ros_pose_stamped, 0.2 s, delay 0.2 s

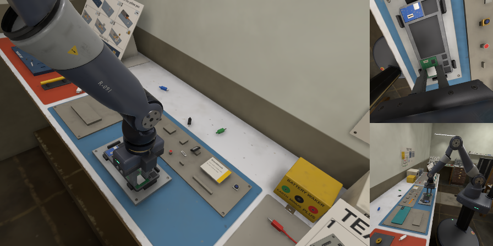R 268 -372 27, 0 0 -100, 54 -84 0, 26. Base. Camera -75 -350 522, 72 -24 -65, -20 -97 14
pose: {position: {x: 0.2682, y: -0.3715, z: 0.0265}, orientation: {x: -0.959, y: -0.284, z: 0.001, w: 0.001}}
gripper: {position: 0.0258}
base: {forward: 0.0000, left: 0.0000, turn_left: 0.000}

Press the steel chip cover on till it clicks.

pose: {position: {x: 0.2682, y: -0.3720, z: 0.0296}, orientation: {x: -0.959, y: -0.283, z: 0.002, w: 0.001}}
gripper: {position: 0.0364}
base: {forward: -0.0001, left: 0.0001, turn_left: 0.000}
